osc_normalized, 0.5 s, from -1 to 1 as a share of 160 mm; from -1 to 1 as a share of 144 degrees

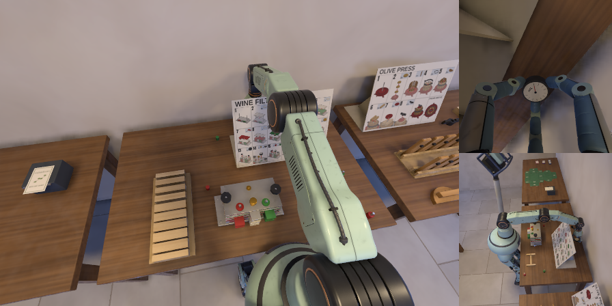R 699 -35 53, 3 -1 -100, 100 1 3, 38, tips 0 -27 146, 23 13 146, -23 14 146. Base. Head -10 56. Camera 39 197 754, 55 -10 -83, -17 -98 0

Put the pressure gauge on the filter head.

[-0.050, 0.504, 0.259, -0.003, 0.002, 0.009, 0.68, 0.000, 0.000, 0.000, 0.000, 0.000, 0.000, 0.000, 0.000, 0.000, 0.000, 0.000, 0.000, 0.000, 0.000]
